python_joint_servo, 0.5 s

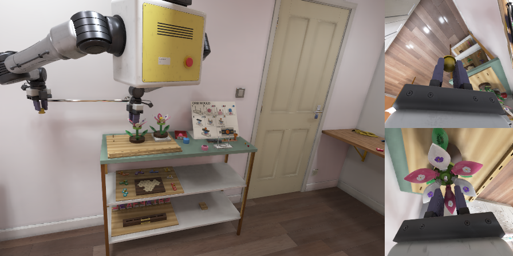R joints 64 36 -103 108 62 -66 -16, 406 -118 875, -2 10 -99, -100 -7 1, 25. L joints 63 35 -72 65 69 -82 44, 628 297 945, 0 0 -100, 28 -96 0, 22. Torso joints 775. Base. Camera -726 519 1280, 67 -67 -32, -68 -72 8
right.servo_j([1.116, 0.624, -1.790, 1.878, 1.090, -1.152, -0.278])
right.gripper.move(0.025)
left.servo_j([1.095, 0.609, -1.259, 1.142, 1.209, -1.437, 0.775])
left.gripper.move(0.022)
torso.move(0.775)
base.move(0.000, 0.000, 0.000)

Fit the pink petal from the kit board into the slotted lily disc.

right.servo_j([1.114, 0.624, -1.790, 1.871, 1.089, -1.149, -0.283])
right.gripper.move(0.023)
left.gripper.move(0.000)
